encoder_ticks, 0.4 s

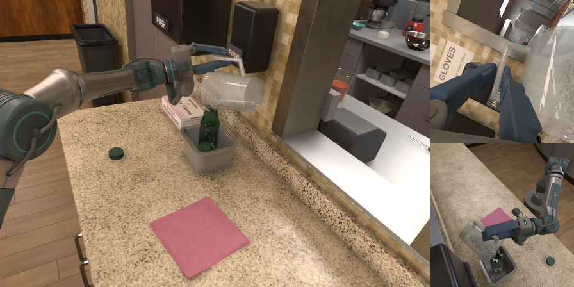R joints -39 33 70 -112 59 16, 755 332 381, 95 -25 20, 16 -17 -97, 13. Torso joints 19. Camera 304 -372 668, 44 69 -57, 87 -48 9
1606,2418,2845,770,2717,2227,13,19

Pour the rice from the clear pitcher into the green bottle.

1601,2493,2644,992,2698,1888,0,19
